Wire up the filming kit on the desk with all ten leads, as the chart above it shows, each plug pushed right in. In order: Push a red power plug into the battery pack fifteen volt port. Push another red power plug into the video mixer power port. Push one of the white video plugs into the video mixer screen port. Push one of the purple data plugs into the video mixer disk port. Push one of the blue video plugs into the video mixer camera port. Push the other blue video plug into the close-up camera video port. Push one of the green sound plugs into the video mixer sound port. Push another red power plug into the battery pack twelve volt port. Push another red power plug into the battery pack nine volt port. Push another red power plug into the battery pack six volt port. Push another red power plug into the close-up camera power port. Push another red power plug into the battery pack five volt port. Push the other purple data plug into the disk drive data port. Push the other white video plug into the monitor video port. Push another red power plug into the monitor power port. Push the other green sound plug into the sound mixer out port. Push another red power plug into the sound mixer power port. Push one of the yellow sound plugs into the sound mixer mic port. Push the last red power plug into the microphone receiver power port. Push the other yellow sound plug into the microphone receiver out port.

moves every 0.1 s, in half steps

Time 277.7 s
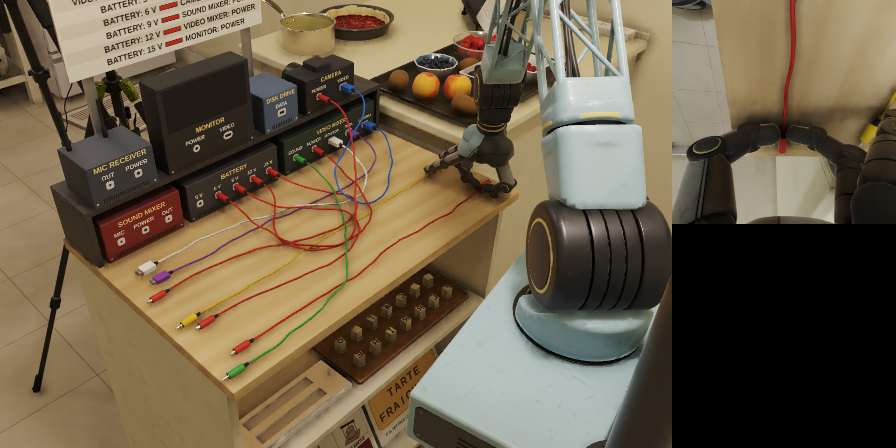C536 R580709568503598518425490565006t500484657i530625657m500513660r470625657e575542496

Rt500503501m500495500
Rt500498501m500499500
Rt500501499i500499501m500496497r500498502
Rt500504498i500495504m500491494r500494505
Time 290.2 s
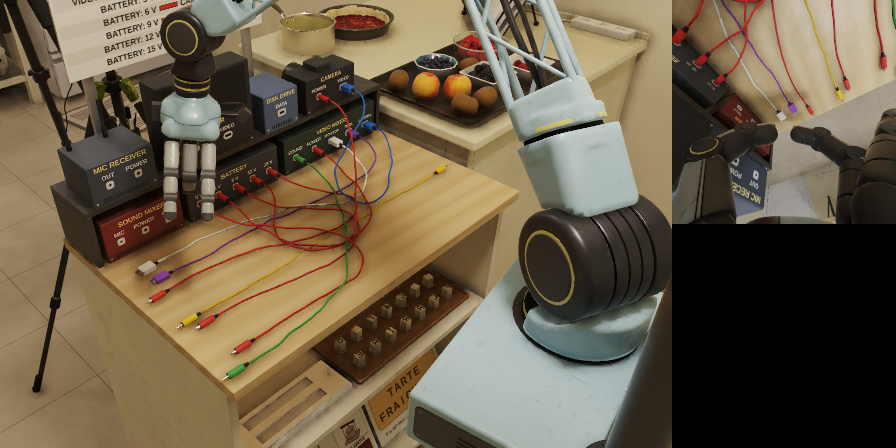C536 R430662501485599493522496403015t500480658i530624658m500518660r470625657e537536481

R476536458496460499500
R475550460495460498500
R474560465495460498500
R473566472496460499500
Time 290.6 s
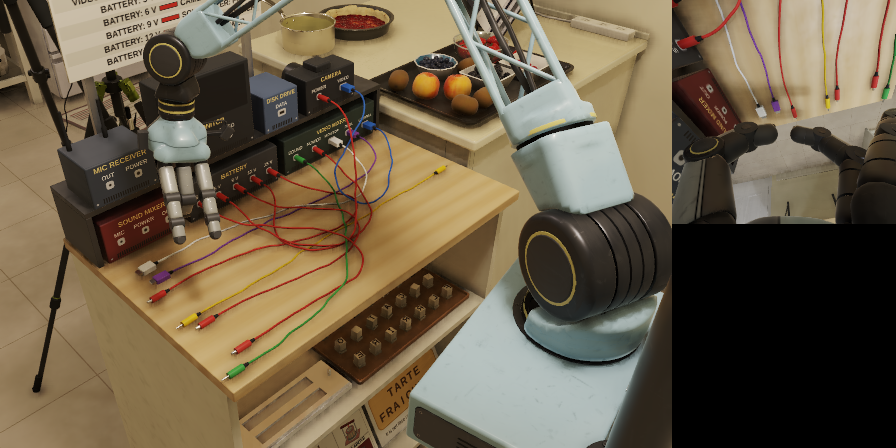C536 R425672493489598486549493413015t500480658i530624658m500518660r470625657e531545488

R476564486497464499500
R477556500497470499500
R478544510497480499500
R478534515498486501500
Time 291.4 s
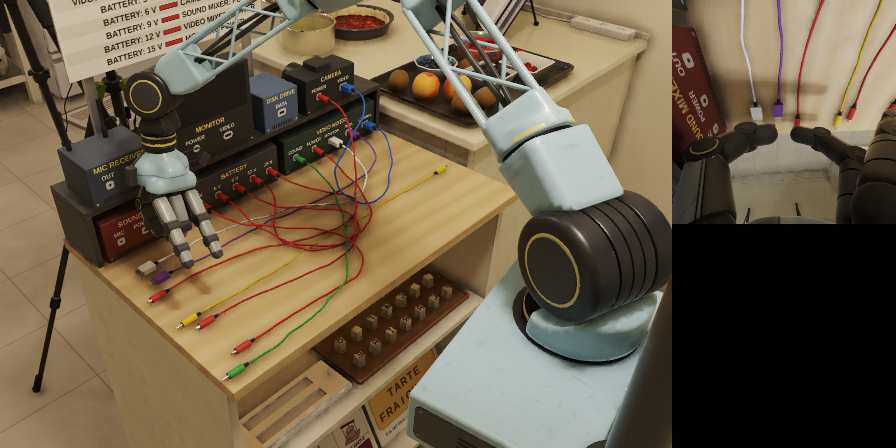C536 R417687494494598481569490428015t500480658i530624658m500518660r470625657e521561496

R500502500
hold
R500500500
hold
hold
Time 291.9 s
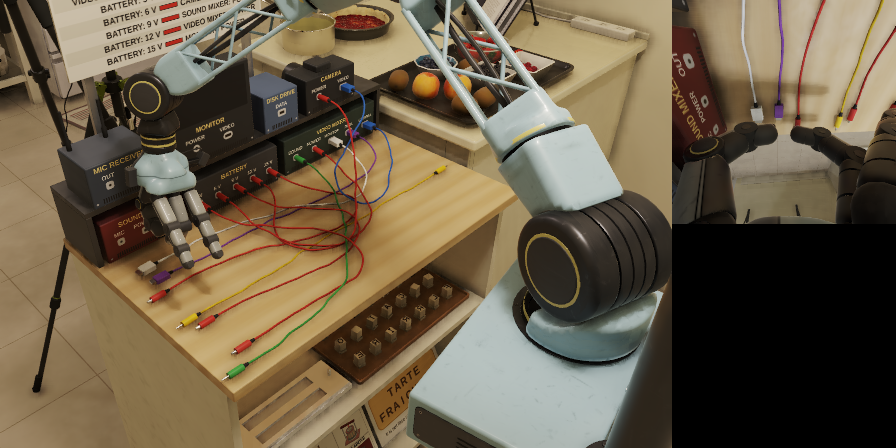C536 R417687494494598482569490428015t500480658i530624658m500518660r470625657e521561496

hold
R500514500
R501530502
R501554504
R501568504
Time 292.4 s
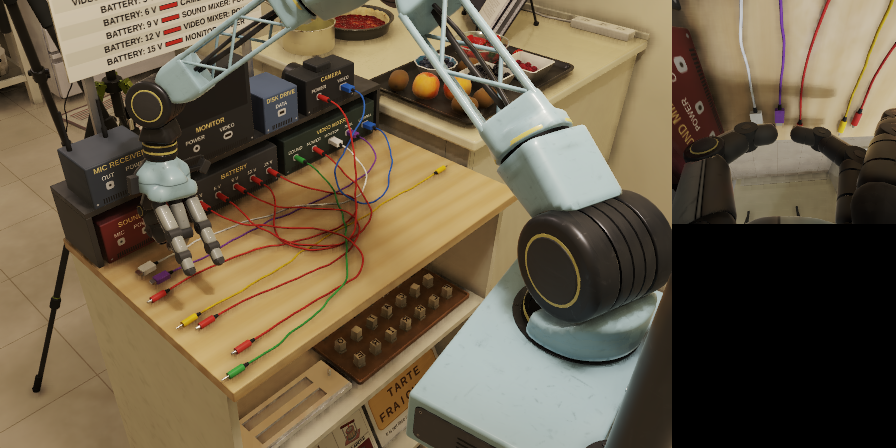C536 R417693494495598482569490428015t500480658i530624658m500518660r470625657e519564497

R501570502
R501560502501502502500
R501544502
R503532501
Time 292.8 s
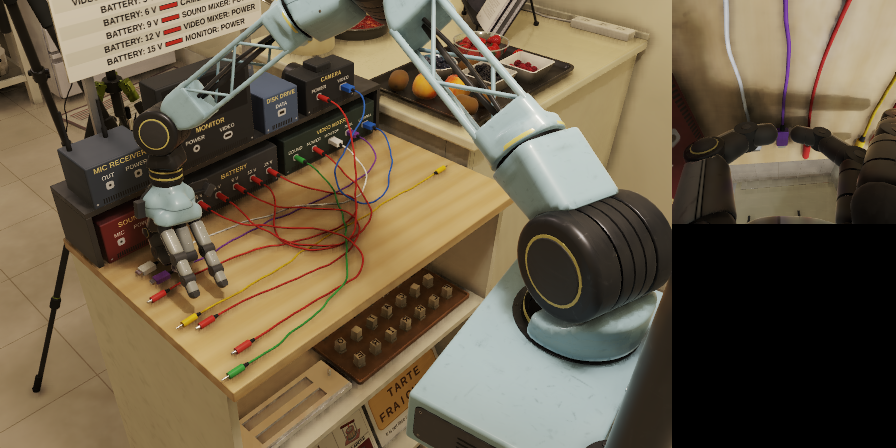C536 R418705495494598481568491428015t500480658i530624658m500518660r470625657e516571499

R500522500500500500500
R500516500
R500508500
hold
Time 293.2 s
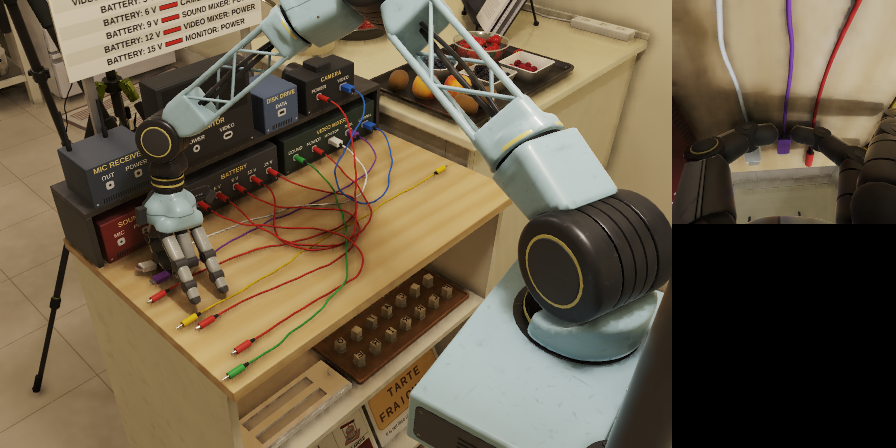C536 R417708495493598482568491428014t500481657i530624658m500518660r470625657e516573500

Rt500499501
Rt500499502
hold
hold
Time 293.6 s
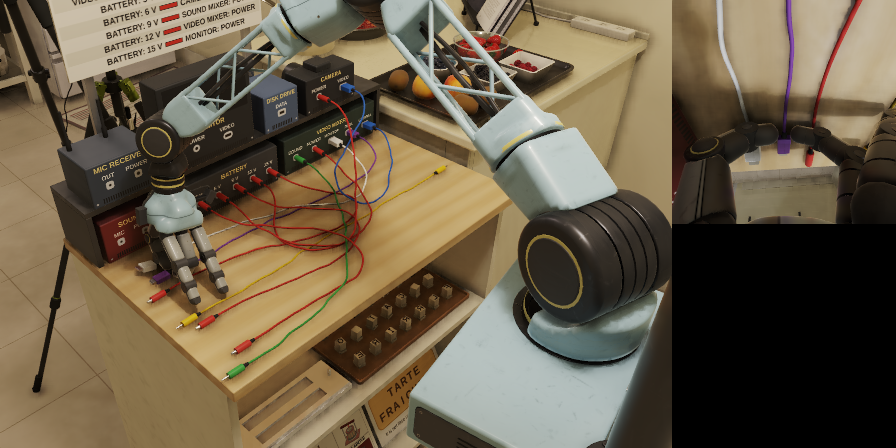C536 R417708495493598482568491428014t500481657i530624658m500518660r470625657e516573500

R499506496
R496504495t500501501m500499500
Rt500504501m500495500
hold
R501504496t500504500m500495500
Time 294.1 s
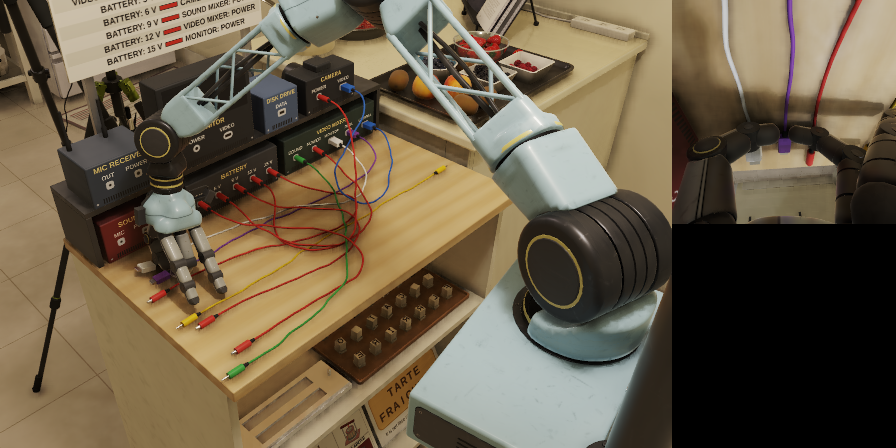C536 R417708495493598482568491427008t500483658i530624658m500515660r470625657e515573500

Rt500504500m500495500
Rm500495500
Rt500504500m500495500
Rt500504500m500495500
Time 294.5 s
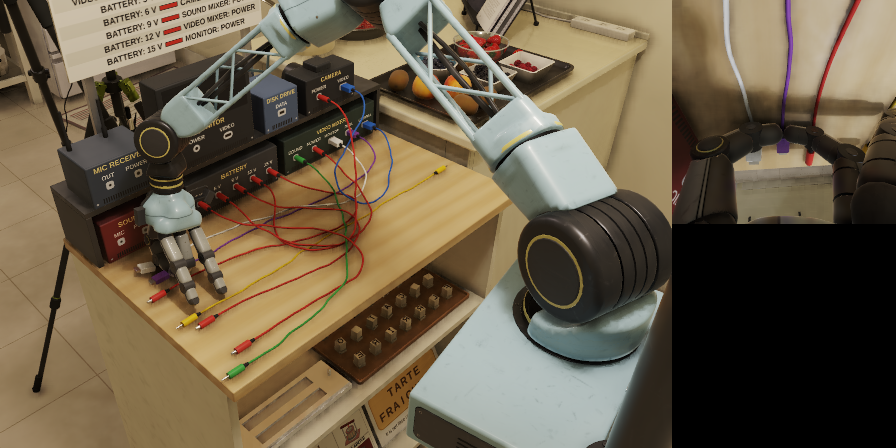C536 R417708495493598482568491428000t500486658i530624658m500509660r470625657e515573499

Rt500499500m500499500
Rt500502499i500499500m500496498r500498502
Rt500503498i500497503m500494497r500494505
R499498498i500495504r500493506
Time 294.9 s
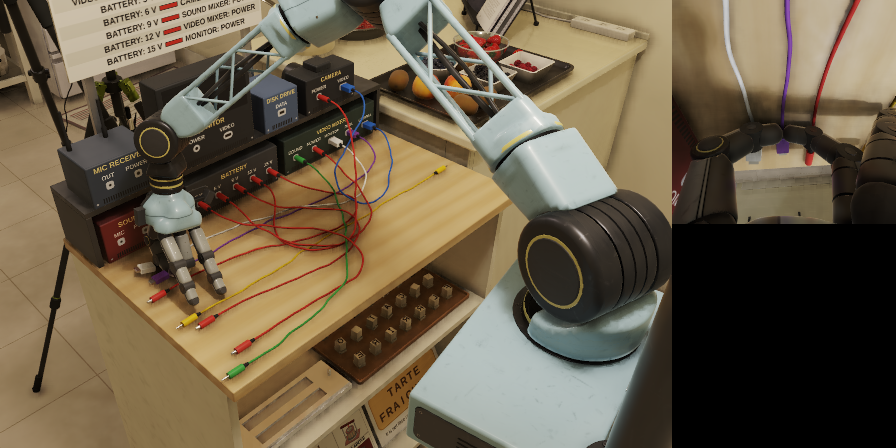C536 R417708494493598482568491428000t500486658i530622660m500509660r470624657e515573500

R502490499i500495504m500494497r500493506
R504478499t500504498i500494505m500493496r500492506
R507468502i500492506r500492506
R516458503i500492506r500492506
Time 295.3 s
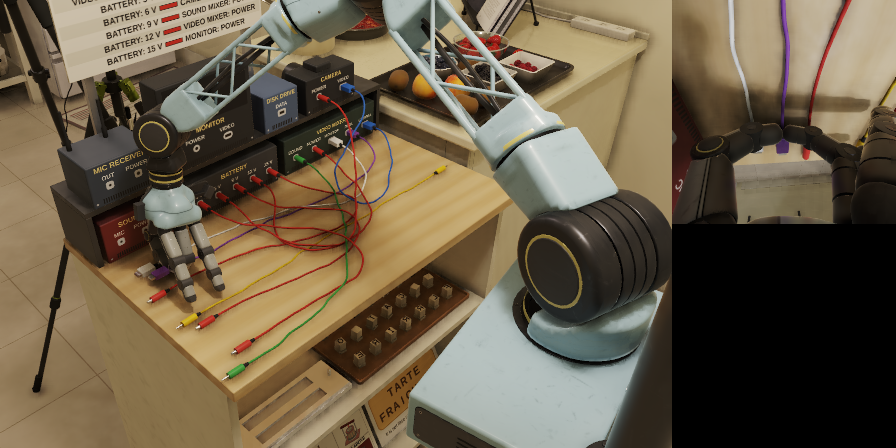C536 R418704494494598482568491428000t500486658i530614666m500508660r470613666e517570499

R523452504r500492505
R525454504
R520462503
R514476503r500496502
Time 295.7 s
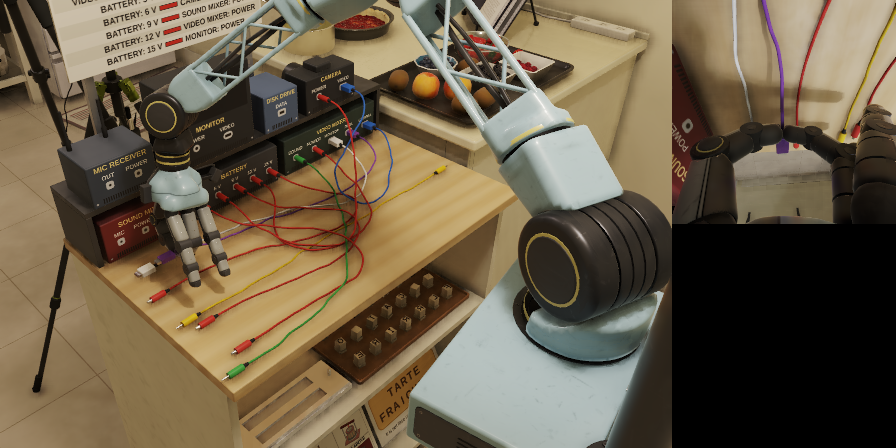C536 R422696495494598482568491428000t500486658i530609670m500508660r470605672e522563498

R507486502r500494503
R502494499
Rr500495502
Rr500496502
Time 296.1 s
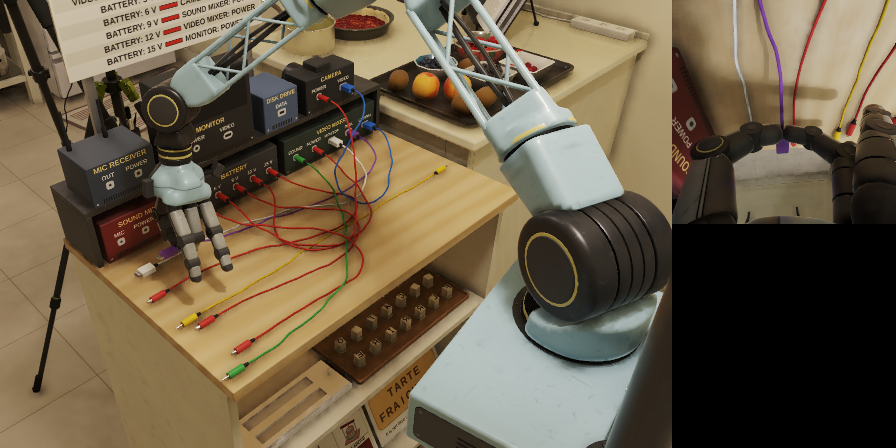C536 R423694495494598482568491428000t500486658i530608670m500508660r470598675e524562498

Rr500496502
R501498502t500506497i500501499m500491494r500499500
R508486504500502500500t500510494i500502498m500484489r500503498
R515470505500504500500t500511494i500503498m500483489r500505497
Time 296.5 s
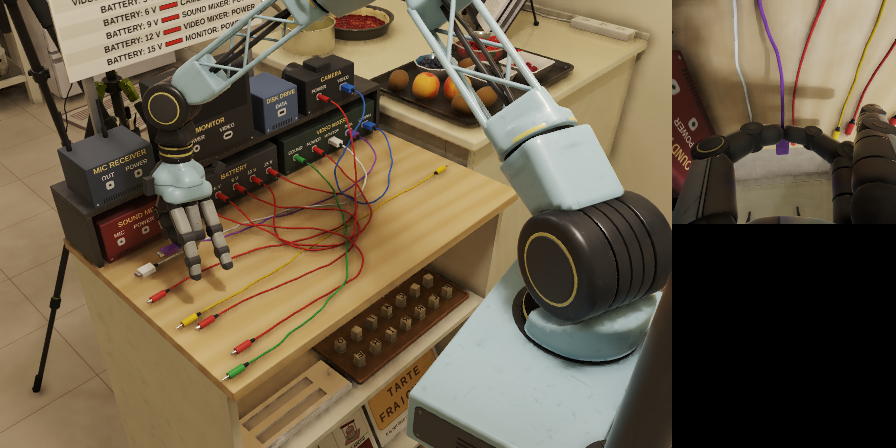C536 R424692496494598482568491427000t500487658i530606672m500508660r470598675e524562498

R524450508500510500500i500505496r500505498
R533434514502518499500t500511493m500482488
R539420524502528499500t500512493m500481488
R542416534501534497500m500480487
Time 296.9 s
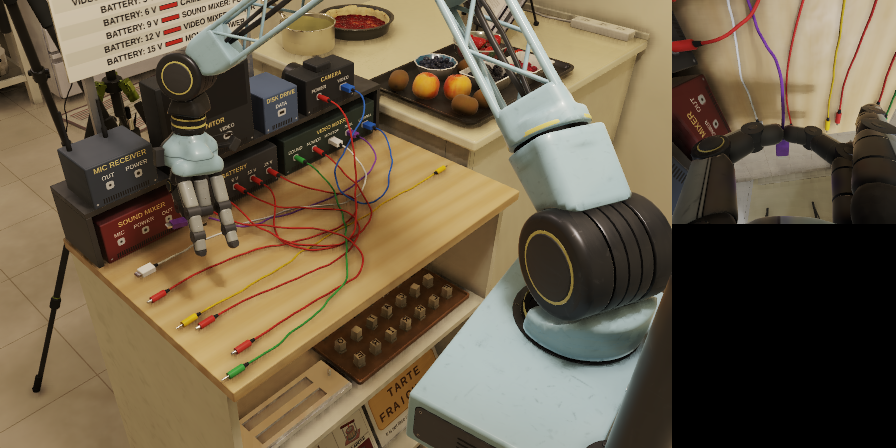C536 R431678499491598484556492418000t500487658i530606671m500508660r470602673e532551494

R544424544501538497500i500505497r500499500
R543434548501538497500t500513492m500479486r500498501
R542444546501538497500t500514491i500504497m500478485r500498501
R542454546501538497500
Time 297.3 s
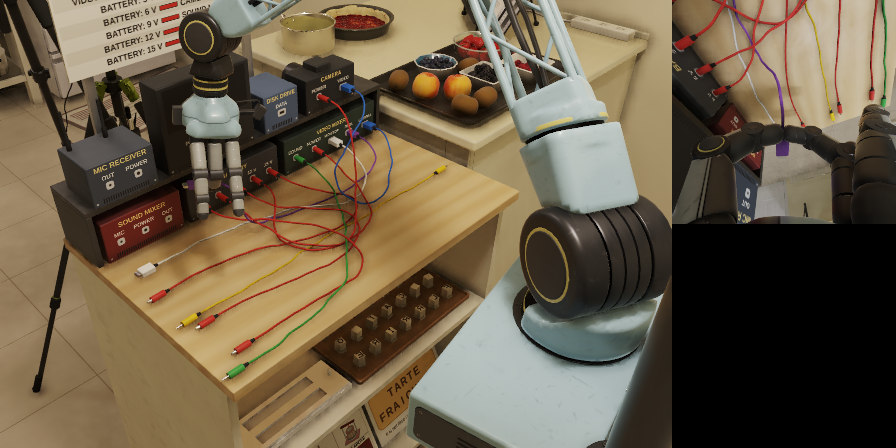C536 R438666508489599487535492407000t500487658i530609670m500508660r470600674e542540488

R540466545501538497500t500515491i500501499m500477484r500498501
R541474547501538497500
R541482547501538497500t500515490i500503498m500475482r500497501
R542488546501538497500
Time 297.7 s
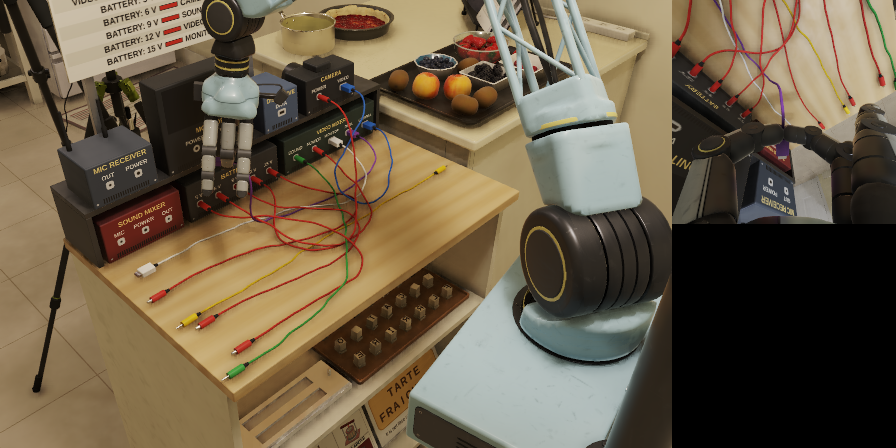C536 R447660519487599492505492400000t500488658i530605672m500508661r470597675e547534483

R542496546501538497500t500516490i500503498r500497501
R542500546501538497500
R541500549501538497500
R541500549501538497500
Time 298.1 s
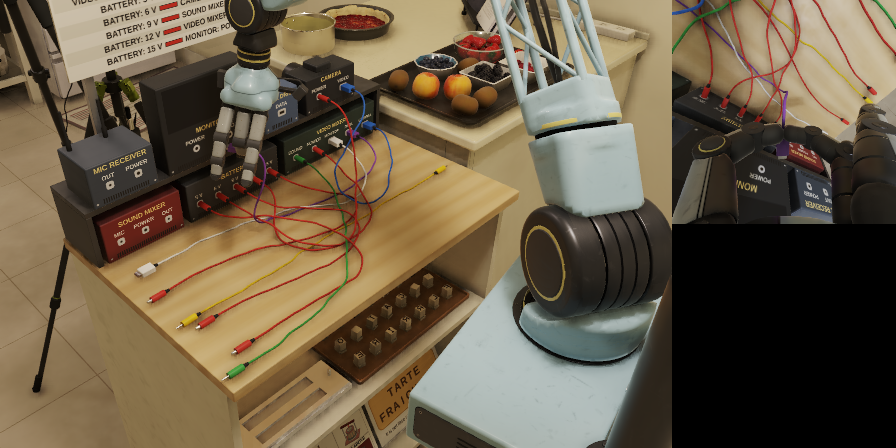C536 R455660527487599495480493402000t500488658i530605672m500508661r470595676e550532481

R542502551501538497500
R543504553501538497500
R543502554501538497500
R544502556501538497500
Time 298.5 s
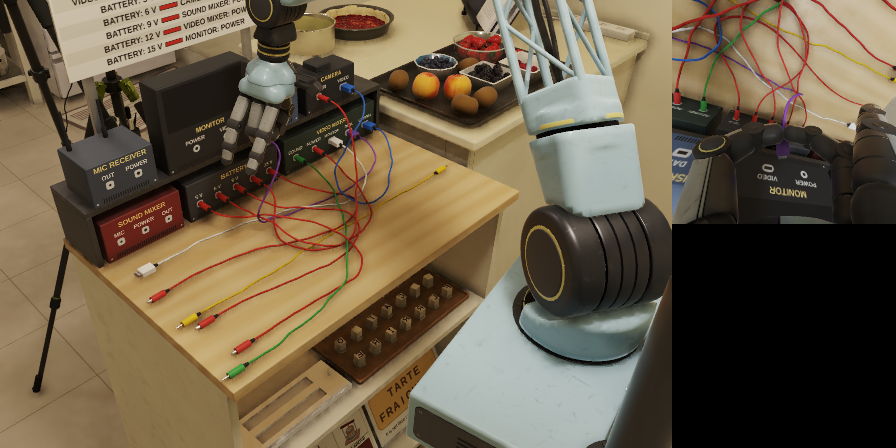C536 R464661540488599499451493413000t500488658i530605672m500508661r470595676e551531481

R545502560501538497500
R549502563499538498500
R551502569499534498500
R552502573499530498500
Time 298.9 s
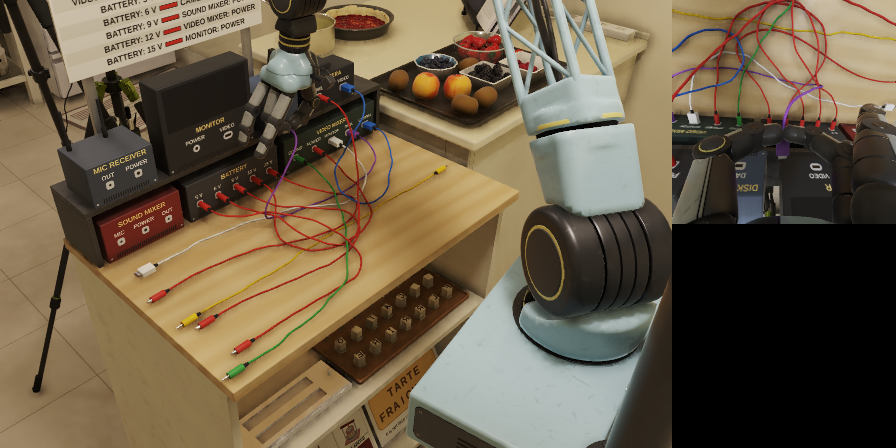C536 R474661554489599502431494428000t500488658i530605672m500508661r470595676e552532483

R546510573501518497500
R533516567
R520518554
R511516541500500500500
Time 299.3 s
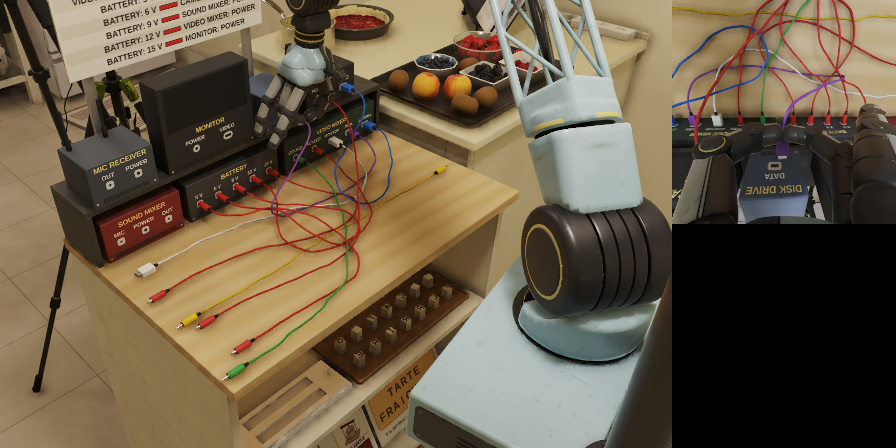C536 R480664566490599502427494432000t500488658i530605672m500508661r470595676e553537489

R505512526
R502508516
R501502508
hold
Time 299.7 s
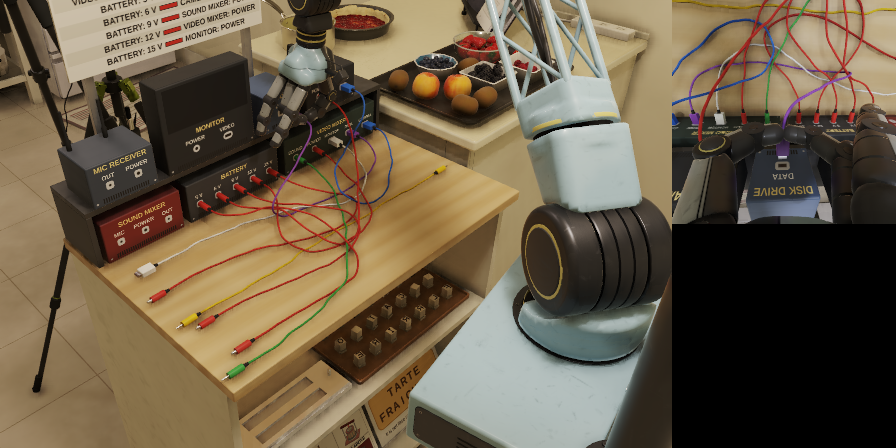C536 R481665569490599502427494432000t500488658i530605672m500508661r470595676e553540491

R501500502
hold
R500500500
hold
R498500501
R494502507
R487504511
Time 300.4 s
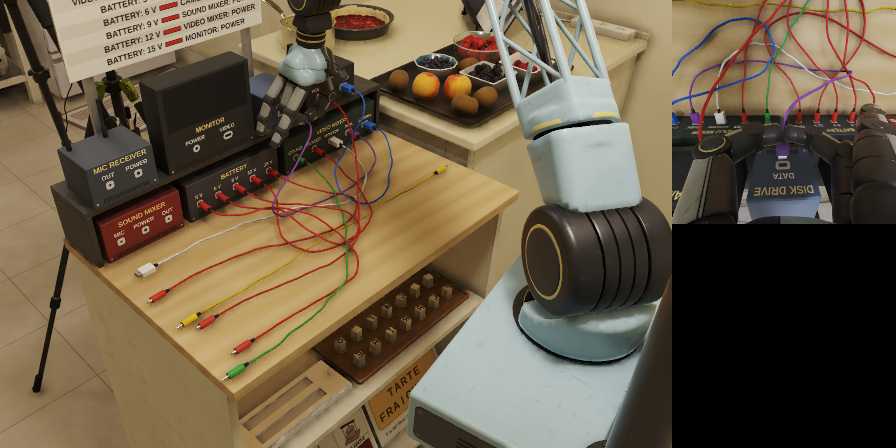C536 R480666570490599502427494432000t500488658i530605672m500508661r470595676e553540492

R484506514
R482508515
R484506514
R488504513
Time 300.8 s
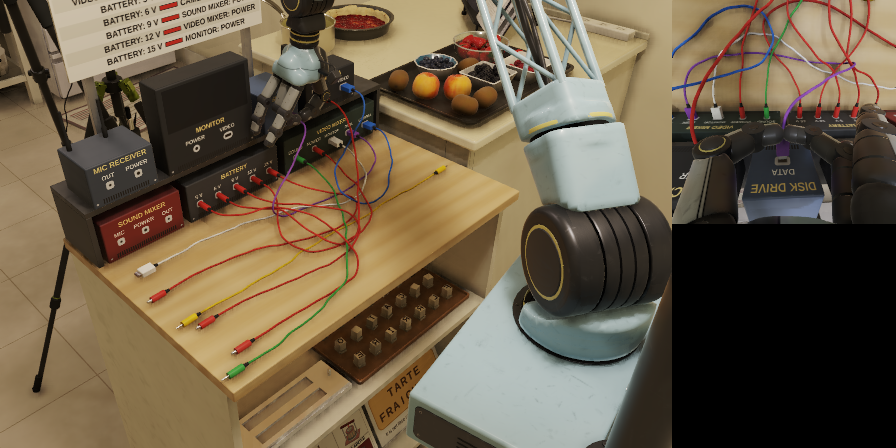C536 R477667573490599502427494432000t500488658i530605672m500508661r470595676e550544494

R491504510
R493506509
R492504507
R494502507
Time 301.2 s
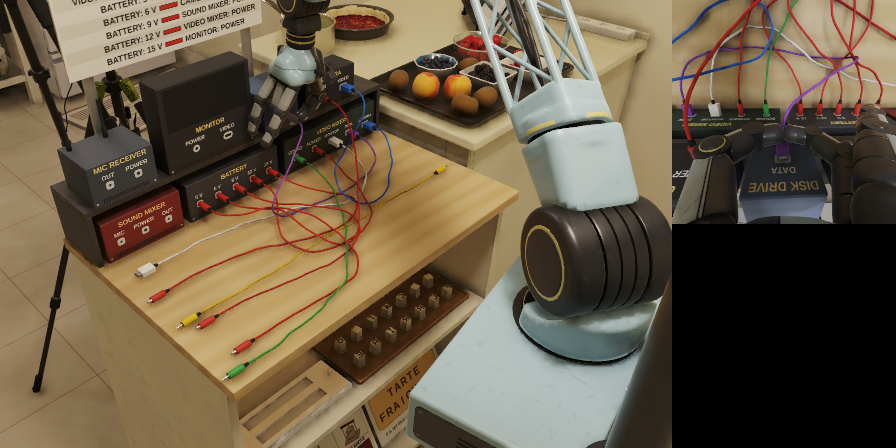C536 R475668575490599502427494432000t500488658i530605672m500508661r470595676e549546496

R496498506503498501500
R494494507503496503500
R494490507506496504500
R492490507506496504500
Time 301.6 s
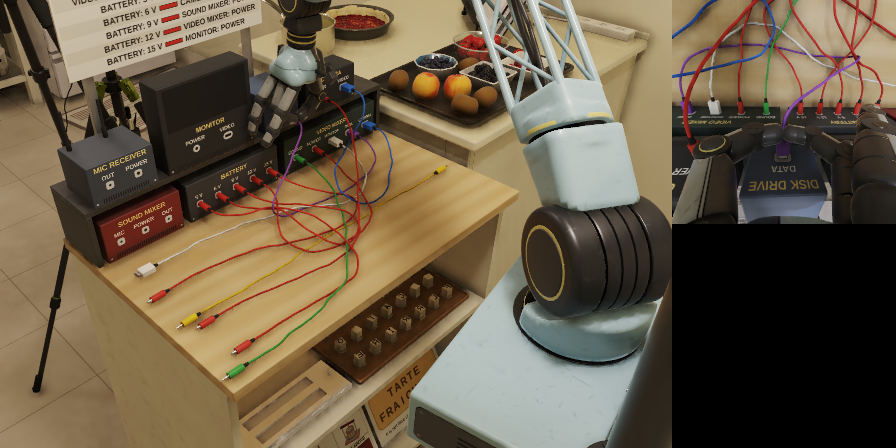C536 R475668575489599503428494431000t500488658i530605672m500508661r470595676e550545496

hold
R493492505
hold
hold
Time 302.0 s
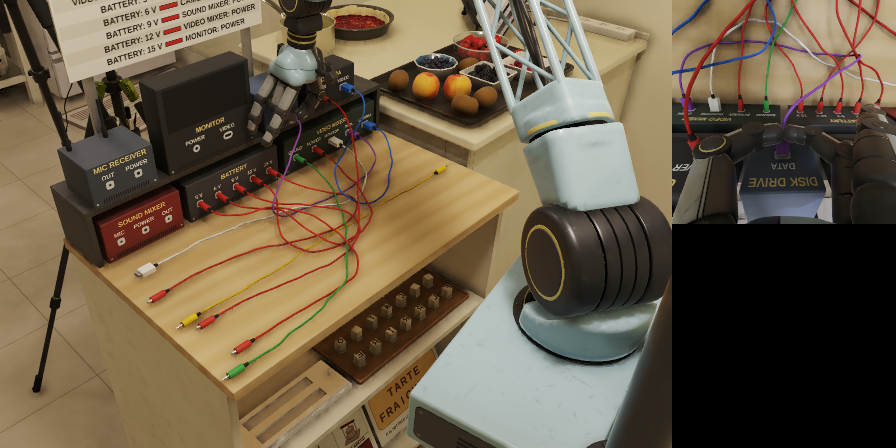C536 R475667576488599504429495430000t500488659i530605672m500508661r470595676e550545495

hold
R492492507504496505500
R489490510507494508500
R489490510507494506500
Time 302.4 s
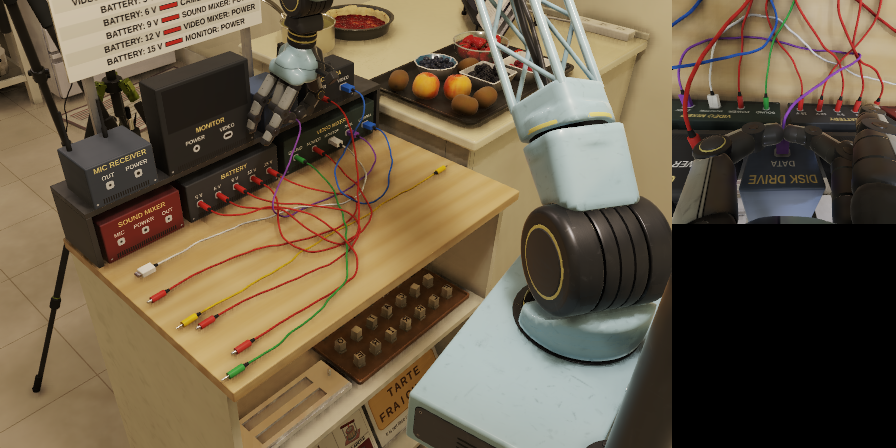C536 R474667576487599505430494429000t500488659i530605672m500508661r470595676e551545495

R486490509504496505500t500516489m500473481r500499501
R487492511
R489494510503498503500
hold
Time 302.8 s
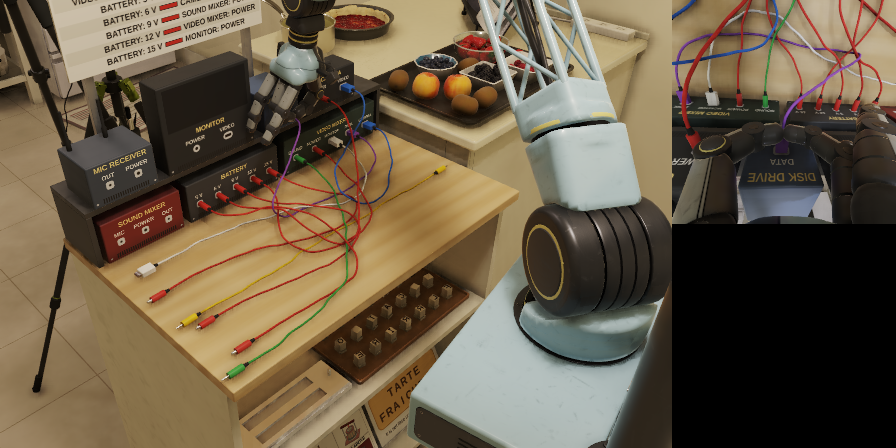C536 R474667576485599506431494427000t500488659i530605672m500508662r470595676e552545495

hold
R494494507
R498494501t500517488i500504498
Rt500511491i500505496m500481486r500508496
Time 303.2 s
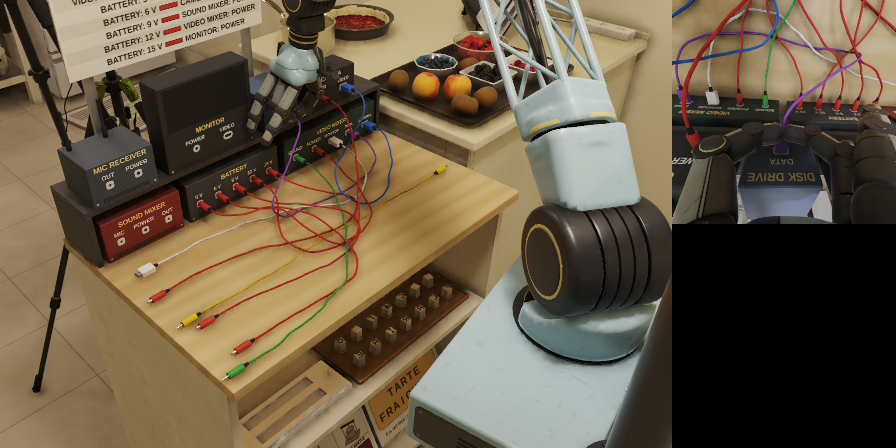C536 R474667576484599507432494427000t500488659i530607671m500508662r470595676e552544495

R498494501t500501496i500508494m500497494r500517491
Rt500494498i500514489m500508498r500521487
R501494504t500493499i500513490m500510499r500518488
R501496502t500493500i500511491m500510501r500515489
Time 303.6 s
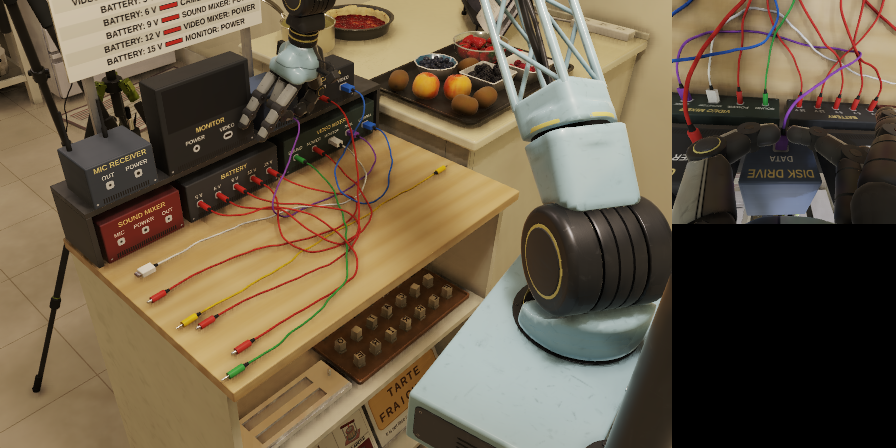C536 R474666576484598507432494427007t500483657i530619662m500513659r470615665e552544495

Rm500505501
Rt500499500m500501500
Rr500502498
R504492499
R507484495
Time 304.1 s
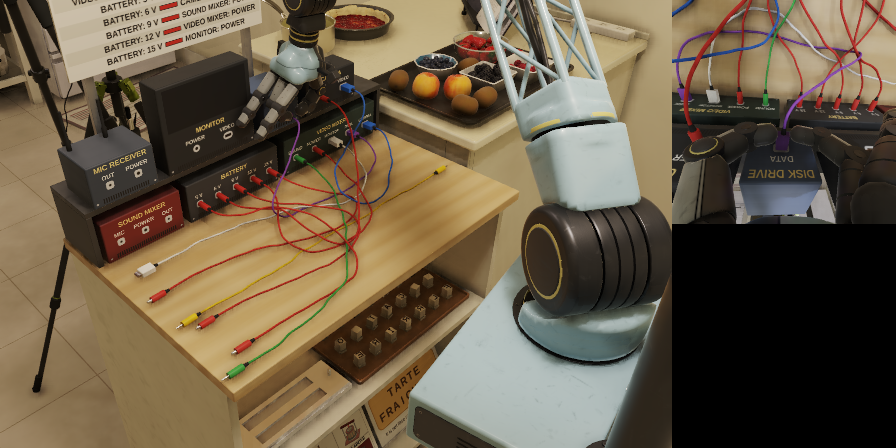C536 R474666576484598507432494427015t500480658i530625657m500518660r470623659e553543495

R512480485r500503497
R513480472
R512480451
R509478433
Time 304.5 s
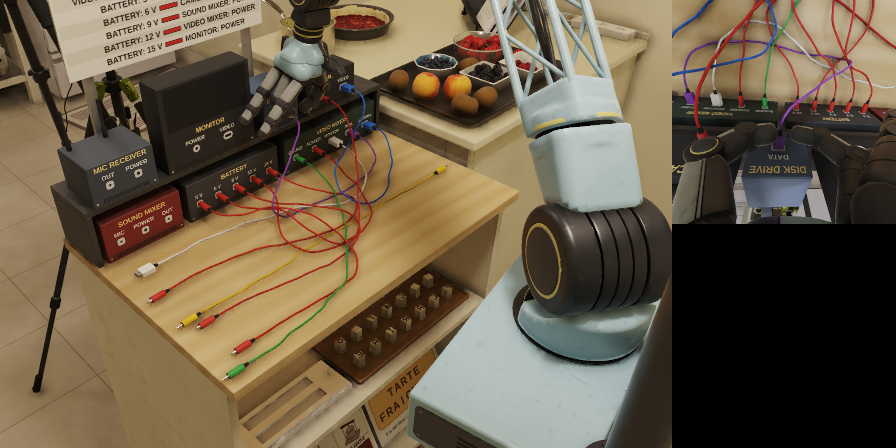C536 R476662573484598507432494427015t500480658i530625657m500518660r470622659e555538490

R491480416501500502500
R468486407501498504500
R445494409501498504500
R435500415502498506500
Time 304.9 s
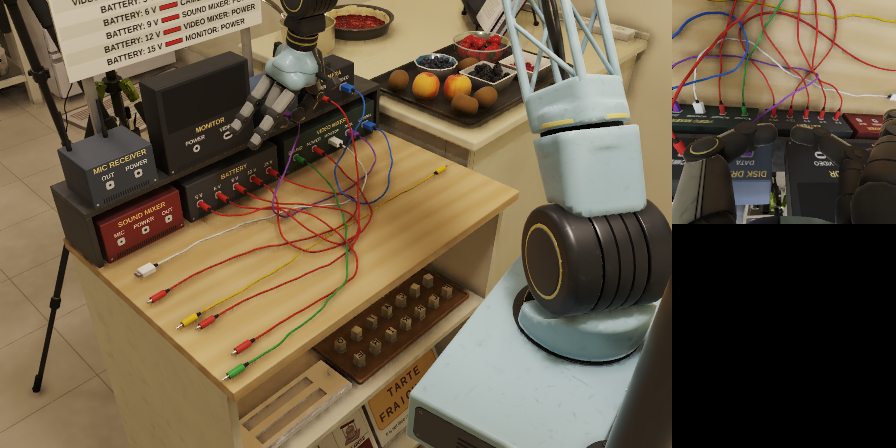C536 R471659553481598509433494426015t500480658i530625657m500518660r470622659e555529480

R428502420502498506500
R428500420503496508500
R428498420503496508500
R430498419503496509500
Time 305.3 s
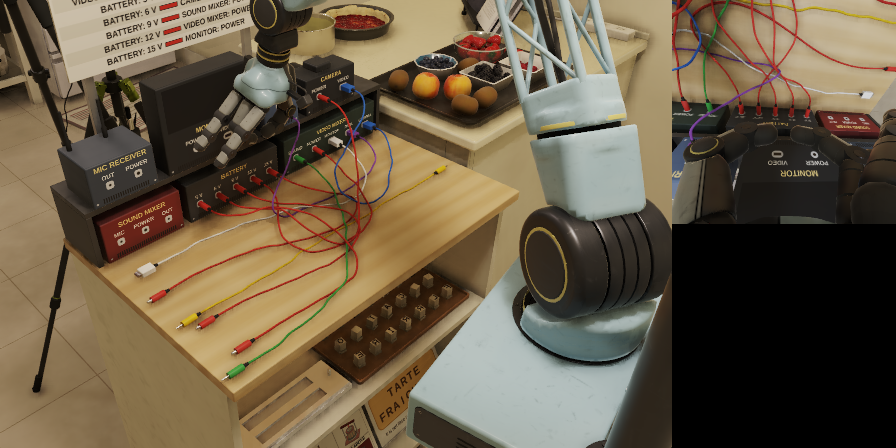C536 R457659537477597511434492425015t500480658i530625657m500518660r470622659e549525473

R429496417503496509500
R429496417503496509500
R428498420503496509500
R428506420503496508500
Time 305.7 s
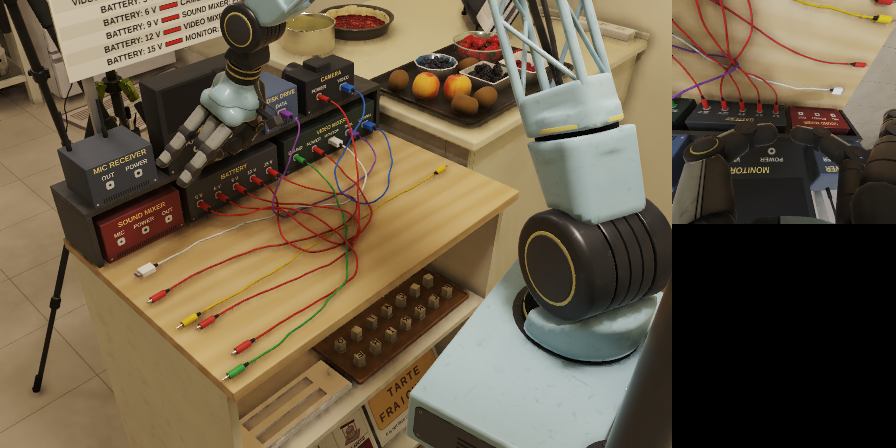C536 R442659520471595513437491423015t500480658i530625657m500518660r470622659e543523466

R428518424503498508500
R429532428503498509500
R434550437503498509500
R440564445503496508500
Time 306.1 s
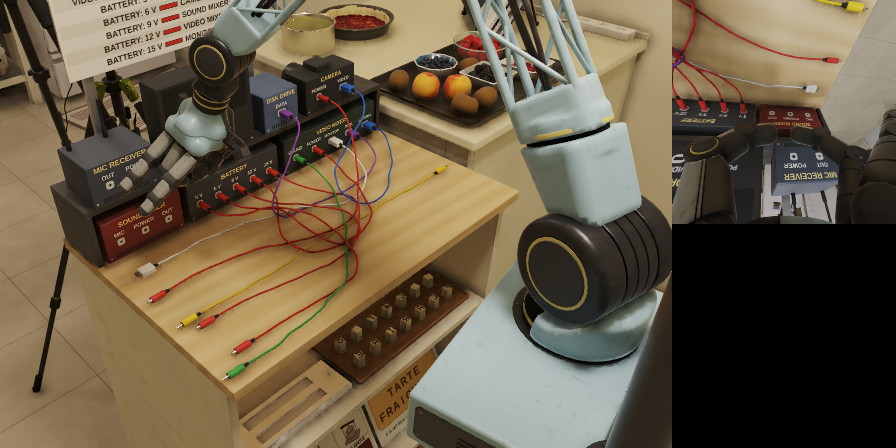C536 R430663506466593514438489422015t500480658i530625657m500518660r470622659e532524461

R445578454502496506500
R453586464502498506500
R466584476502500506500
R478574487502498506500
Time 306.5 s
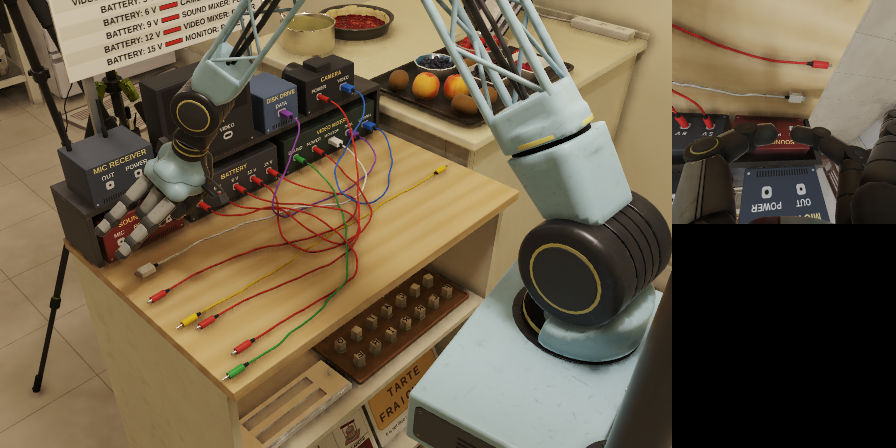C536 R419679497462591514440487421015t500480658i530625657m500518660r470622659e517532461

R488558496
R494544500
R494528502
R498518501
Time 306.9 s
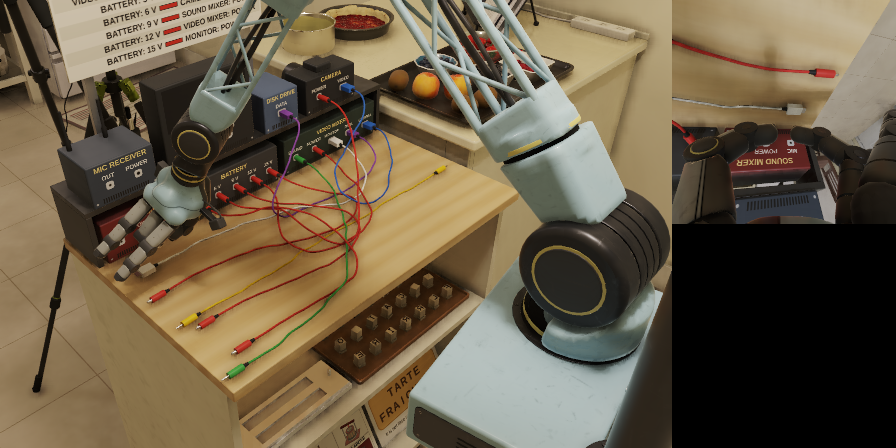C536 R416691496460591514441487420015t500480658i530625657m500518660r470622659e510537462

R501508502
R501504502
hold
hold
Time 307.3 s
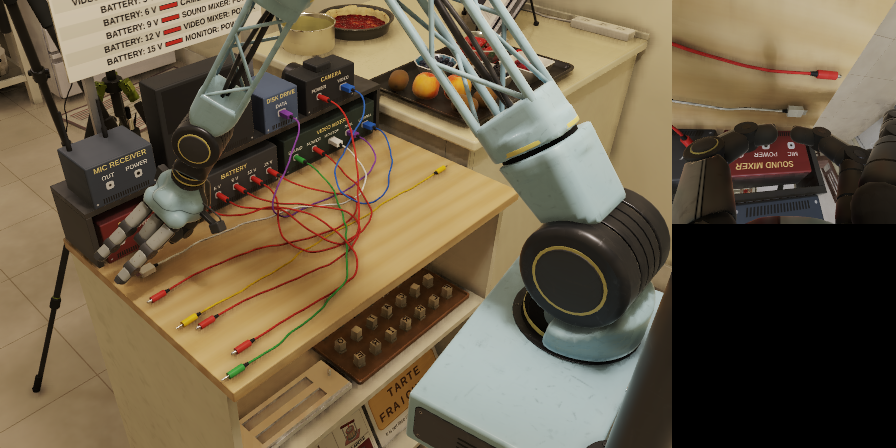C536 R416692496460591514441487420015t500480658i530625657m500518660r470622659e509538462

hold
R491508510
R479520523
R463542539
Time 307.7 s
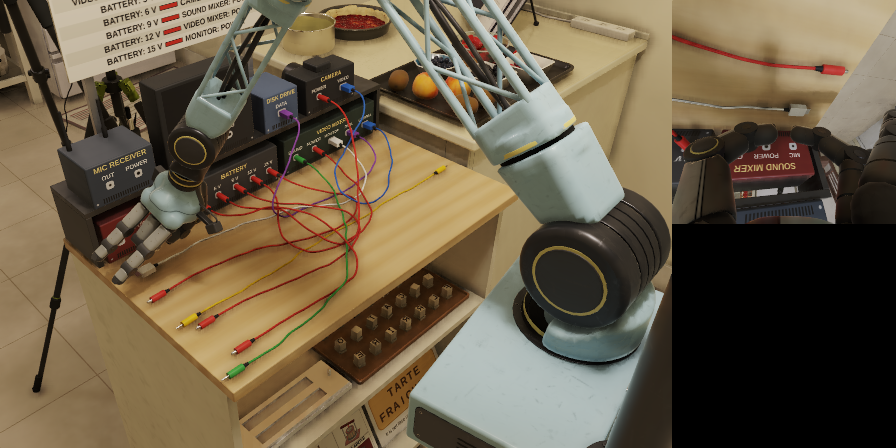C536 R413695499460591514441487420015t500480658i530625657m500518660r470622659e508540464

R454556549
R461558540
R477548523
R491532510
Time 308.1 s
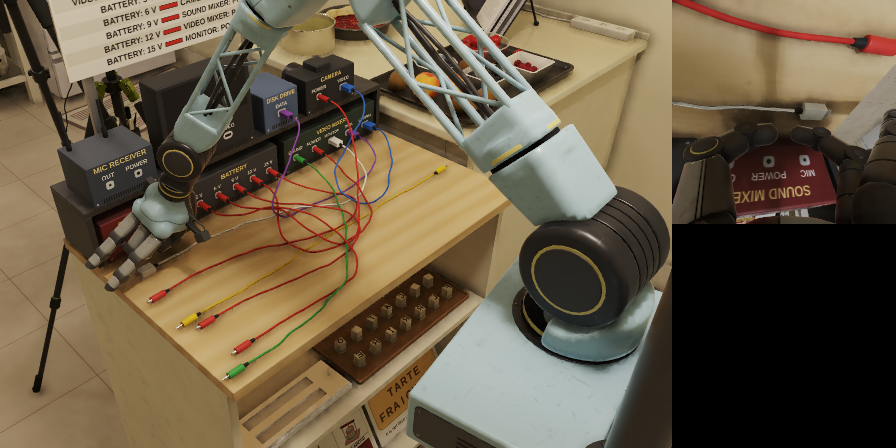C536 R406706506461591514441487420015t500480658i530625657m500518660r470622659e501551471

R499522503
R511512490
R525504474
R534502464
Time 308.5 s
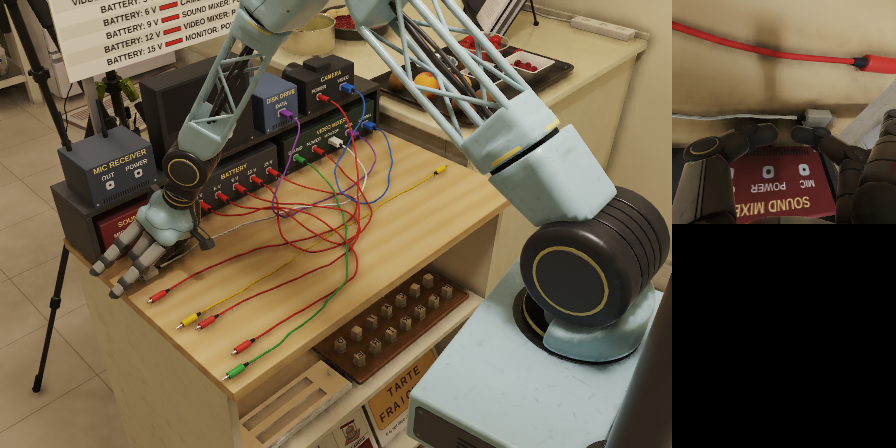C536 R408708504460591514441487420014t500481657i530625657m500518660r470622659e499552470

R531500467
R517488481
R503472497t500499501
R498454505
